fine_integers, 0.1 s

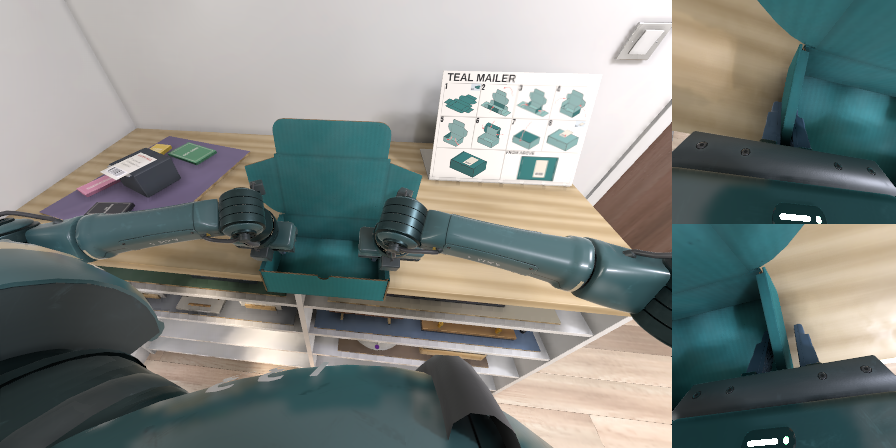R 464 63 27, 41 11 -91, 28 -96 1, 28. L 399 287 26, 41 12 -90, 28 -96 0, 9. Base. Head 22 45. Camera 105 30 472, 66 26 -71, 37 -93 0
46355,6304,2739,-29845,-4268,-6669,2846,39945,28666,2635,-29734,-4233,-6735,896,0,0,0,3798,7859

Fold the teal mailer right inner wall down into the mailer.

45587,6078,6252,-29809,-4255,-6716,2846,40082,28824,2634,-29714,-4222,-6746,48,-2,7,0,3772,7849
